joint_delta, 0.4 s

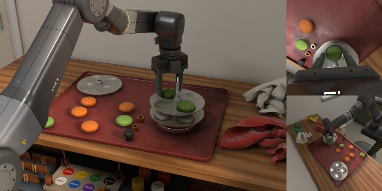R joints -72 60 45 0 75 -58, 335 630 107, 0 0 -100, 77 64 0, 63. Torso joints 474. Base. Camera 502 -521 702, -19 86 -47, 98 21 -1

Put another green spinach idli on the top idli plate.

R460426610500465685523 B500500500
